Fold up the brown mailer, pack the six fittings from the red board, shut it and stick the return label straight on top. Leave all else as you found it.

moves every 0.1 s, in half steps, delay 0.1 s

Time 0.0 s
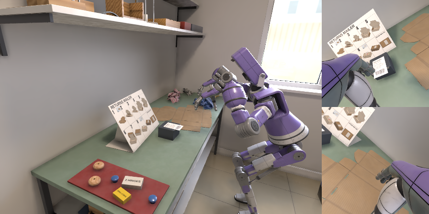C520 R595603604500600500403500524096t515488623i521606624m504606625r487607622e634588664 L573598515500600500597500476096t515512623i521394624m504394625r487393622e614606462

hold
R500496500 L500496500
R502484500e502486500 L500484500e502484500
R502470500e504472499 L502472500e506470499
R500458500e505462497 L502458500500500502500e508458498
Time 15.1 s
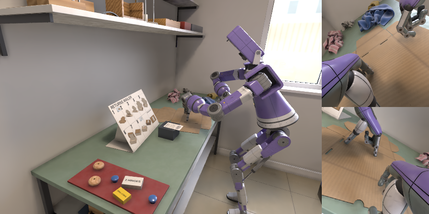C520 R607650607489599493411494546030t516515607i516578608m506544574r490540566e632579669 L561651603500600500478500403072t515514622i515397625m506456575r490460566e590606517

L502530499i500497499
Li500496498
Lt500496501i500495498
Lt500495502i500494498
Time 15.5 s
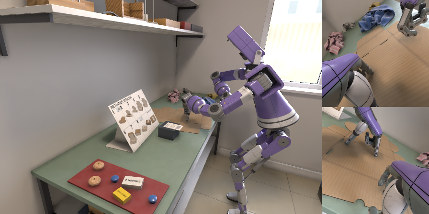C520 R607651607489599493411494546030t516515607i516578608m506544574r490540566e632579669 L561651603499600502478502403074t515516622i515398625m506456575r490460566e591606517

hold
Lt500494502i500493497
Lt500493502i500493497
hold
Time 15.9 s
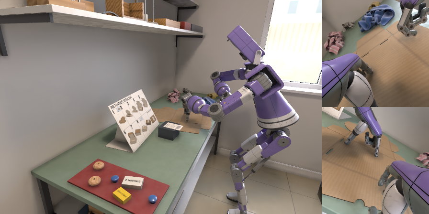C520 R607651607489599493411494546030t516515607i516578608m506544574r490540566e632579669 L561651603499600501478501403074t515515622i515396624m506456575r490460566e590606517

R497502503 Lt500492503
Lt500491503
Li501493497
Lt500491503
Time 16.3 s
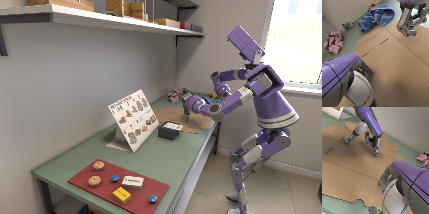C520 R607651607489599493411494546030t516515607i516578608m506544574r490540566e632579669 L561651603499600501478501403074t515514622i515395624m506456575r490460566e590606517

Lt500490503
hold
R497510503498500501500 Lt500490503i501493497
R494526502 Lt500489503
R489530504 L503528497
R480518504 L507528496
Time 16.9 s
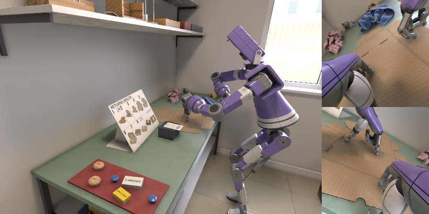C520 R606655607489599492411494546030t516515607i516578608m506544574r490540566e632581669 L561651603499600500478500402073t515514622i515394624m506456575r490460566e590606517

R475504506 L511528496t501489503
R477504507e496488501 L514528498e506506492
R480504509 L514528498
Rt502503499 Lt505489504i504495498
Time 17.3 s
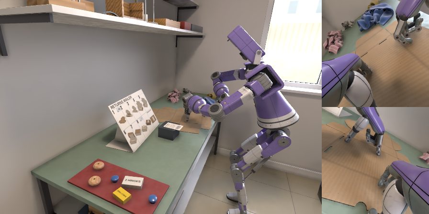C520 R604654607490599492411495545034t515512608i516578608m506544574r490540566e632580670 L562651602498600500478500402073t511513622i512394623m506456575r490460566e590606516

Rt502504499 Lt507489504i505496499
Rt502505499 Lt509488504i506496499
Rt502506499
Rt502507498 Lt510489504i506497499
Lt511489504i506498500
R485502505502502508500t503508498 Lt512489504i506499500
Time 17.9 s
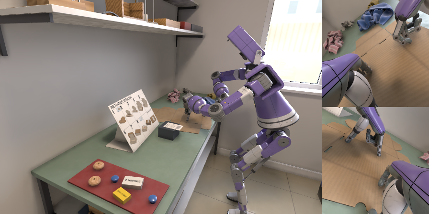C520 R604654607491599491411495545033t515512608i516578608m506544574r490540566e632579670 L562652602498600500478500402073t511512622i514392623m506456575r490460566e590606516

R483496506507502515500 Lt512489504i506499500
R487490504509502522500t503507497e504530492 L508526498501502496500t514488504i505502501
R487482504513502527500e514544491 Lt514488504i504503501
R486476502514502529500t503507496e513544489 Lt515487504i503505502
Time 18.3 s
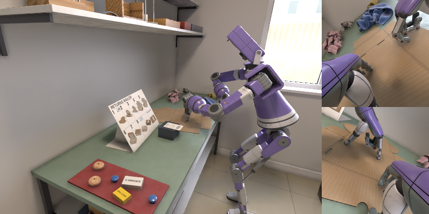C520 R604653608481598496412484544031t515515608i516578608m506544574r490540566e634585669 L562652603498600500477500403076t511513622i517389622m506456575r490460566e590606516

R487470500514504531500e511540488 Li502506503
R496472499511502522500t499497501e514534491 Lt515487504i501507503
R492468502506500511500t498495502e518518505 Lt515487503i500508503
R485470505500500500500t498495502e514500512 Lt515487503i500509503
